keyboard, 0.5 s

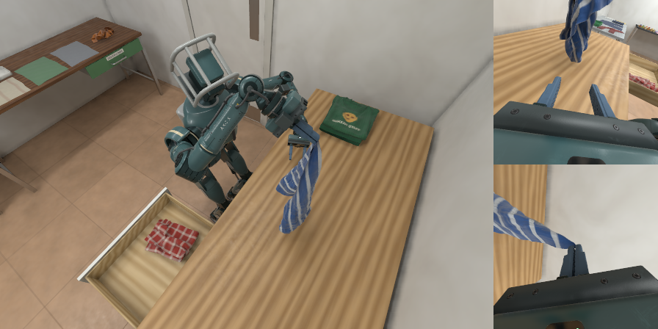R 162 453 401, 78 50 -37, 57 -81 11, 2. L 227 937 688, -17 34 -93, -98 0 18, 55. Base. Camera 1902, -3 82 57, 100 4 0

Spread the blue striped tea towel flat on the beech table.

R> x2
